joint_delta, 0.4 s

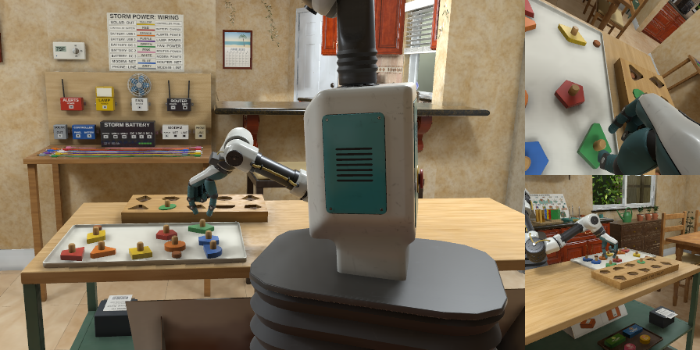R joints 13 47 117 37 -82 24, 486 -402 63, 0 0 -100, 100 -10 0, 15, tips 16 26 124, 15 69 125, 7 43 74, -10 40 66, -21 39 59. Torso joints 283. Base. Camera -95 854 461, 30 -93 -21, -95 -31 2

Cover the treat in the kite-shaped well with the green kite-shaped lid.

R493486485489515488499t500500500i500500499m500500500r500500499l500501500 B500500500
